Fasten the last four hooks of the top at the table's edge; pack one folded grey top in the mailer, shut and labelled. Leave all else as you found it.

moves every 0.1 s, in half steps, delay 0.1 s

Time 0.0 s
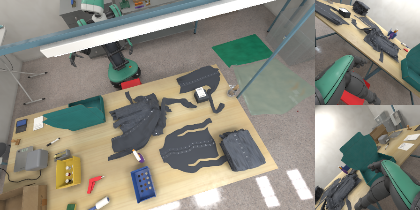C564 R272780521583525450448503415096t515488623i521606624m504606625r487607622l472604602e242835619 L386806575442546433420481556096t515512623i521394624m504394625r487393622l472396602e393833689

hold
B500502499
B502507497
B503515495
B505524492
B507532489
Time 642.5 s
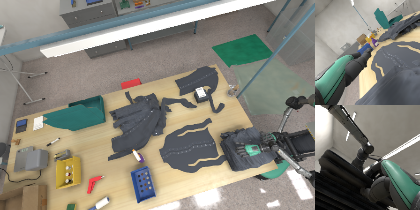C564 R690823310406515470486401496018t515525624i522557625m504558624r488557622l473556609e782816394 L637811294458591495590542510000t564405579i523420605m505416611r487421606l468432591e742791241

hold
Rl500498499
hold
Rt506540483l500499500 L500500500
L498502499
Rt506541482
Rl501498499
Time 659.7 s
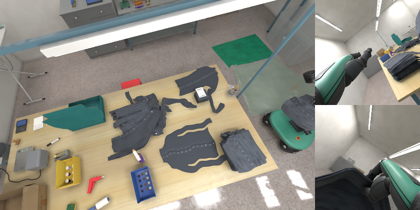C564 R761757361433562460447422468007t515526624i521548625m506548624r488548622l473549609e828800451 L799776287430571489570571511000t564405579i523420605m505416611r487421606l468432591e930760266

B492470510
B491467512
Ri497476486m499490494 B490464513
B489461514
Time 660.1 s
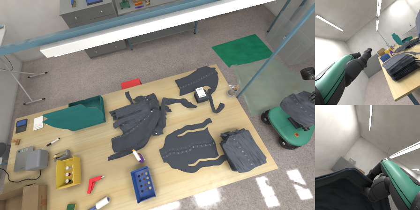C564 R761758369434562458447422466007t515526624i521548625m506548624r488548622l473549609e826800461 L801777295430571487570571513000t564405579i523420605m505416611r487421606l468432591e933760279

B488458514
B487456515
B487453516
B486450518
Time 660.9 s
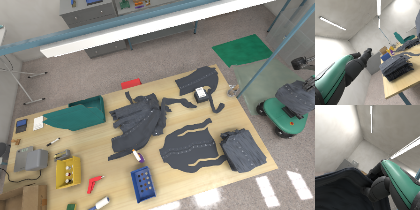C564 R760758395438562453451422462007t515526624i521548625m502548623r488547622l473549609e817800492 L807776325432571481568571519000t564405579i523420605m505416611r487421606l468432591e940760320

B484441520
B483440521
B483439521
B483438522
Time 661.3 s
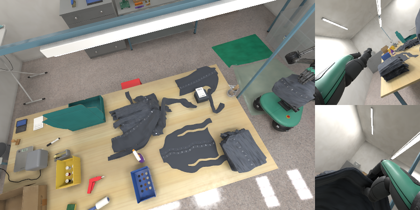C564 R759758411441562449453422459007t515526624i521548625m503548623r488547622l473549609e810800511 L809776344433571477567571523000t564405579i523420605m505416611r487421606l468432591e942760346

B483437522
B483436522
B483436522
B483436522
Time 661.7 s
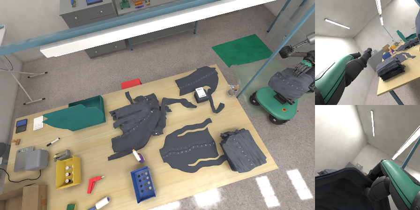C564 R756758428444562446455422456007t515526624i521548625m503548623r488547622l473549609e801800531 L811776364435571473566571527000t564405579i523420605m505416611r487421606l468432591e943760374

B482437522
B482437522
B483438522
B483438521
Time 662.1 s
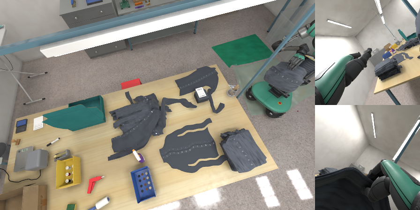C564 R752758445447562442458422454007t515526624i521548625m503548623r488547622l473549609e791800551 L811776384436571469564571531000t564405579i523420605m505416611r487421606l468432591e942760403

B483439520
B484440520
B485442520
B485444520
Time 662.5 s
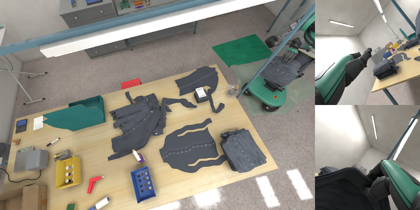C564 R747758461451562439461422451007t515526624i521548625m503548623r488547622l473549609e780800569 L809776404438571465562571534000t564405579i523420605m505416611r487421606l468432591e940760430

B485446519
B485448518
B486450517
L500500500 B487453517
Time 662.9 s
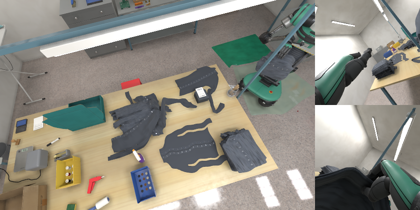C564 R743758475454562437464422449007t515526624i521548625m503548623r488547622l473549609e769800585 L807776422440571462560571537000t564405579i523420605m505416611r487421606l468432591e936760455

B488455516
B488458515
B489461513
B490464512
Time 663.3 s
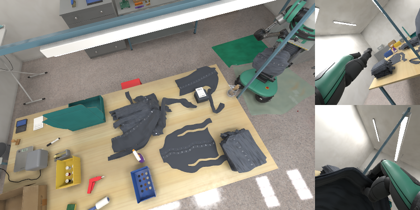C564 R738758487457562435466422448007t515526624i521548625m503548623r488547622l473549609e759800597 L805777436442571460558571540000t564405579i523420605m505416611r487421606l468432591e932760475

B490467511
B491470511
B492473510
B494476508
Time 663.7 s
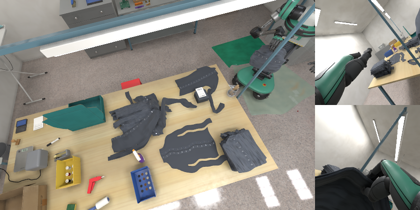C564 R734758496459562433467422447007t515526624i521548625m503548623r488547622l473549609e752800606 L803776447443571458557571542000t564405579i523420605m505416611r487421606l468432591e929760490

B494480507
B495484505
Rt500538484m502488492 B496488504
B498491503
